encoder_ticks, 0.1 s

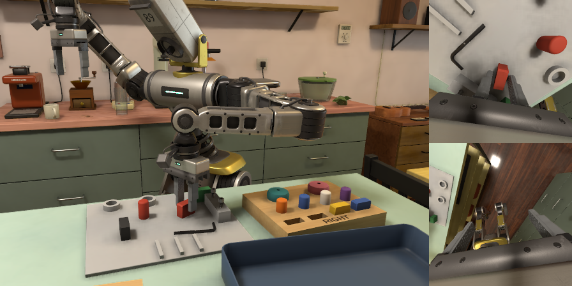R joints 154 38 -120 97 138 -99 50, 358 -186 323, 0 0 -100, 0 -100 0, 110. L joints 81 64 -81 115 -93 93 43, 395 273 38, 0 0 -100, -13 -99 0, 32. Torso joints 360. Base. Camera 1003 766 408, -80 -54 -27, -56 83 1
3801,2481,678,3155,3621,916,2614,110,2972,2778,1127,3355,992,3103,2536,32,360,0,0,2048

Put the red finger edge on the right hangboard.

3801,2481,678,3155,3621,916,2614,110,2973,2778,1128,3355,992,3103,2536,0,360,0,0,2048
